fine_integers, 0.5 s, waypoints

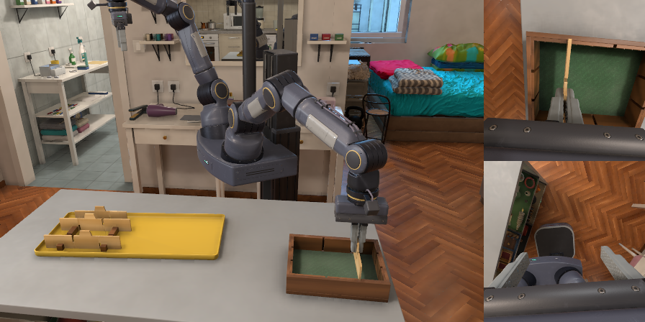R 420 -148 464, 0 0 -100, 0 -100 0, 110. L 26 808 84, 2 4 -100, 87 -49 0, 3. Base. Camera 551 1450 634, -32 -86 -38, -93 36 -2
41971,-14829,46419,31409,0,-29,11000,2605,80776,8410,-26915,-15685,-563,323,0,0,0

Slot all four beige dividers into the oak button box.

41971,-14836,46417,31418,0,-17,11000,2581,80811,7093,-26939,-15676,-559,12,0,-1,0
